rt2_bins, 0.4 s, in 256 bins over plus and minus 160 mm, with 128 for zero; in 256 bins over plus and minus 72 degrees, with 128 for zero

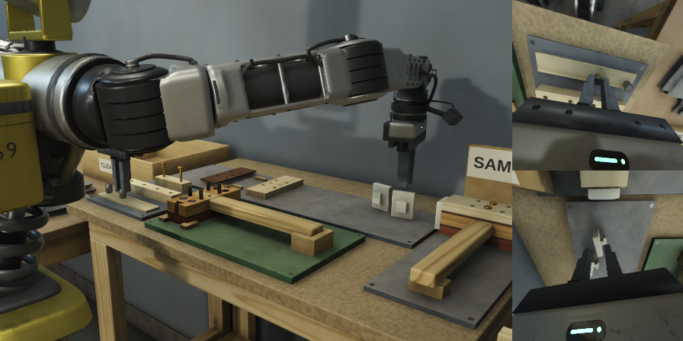R 599 -311 949, 0 0 -100, -98 -21 0, 25. L 296 219 903, 0 0 -100, 0 100 0, 14. Base. Camera -303 -725 1220, 72 65 -26, 67 -75 -1

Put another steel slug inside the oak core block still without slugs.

0 128 128 128 128 128 128 198 137 109 149 128 128 128 255 128 128 128
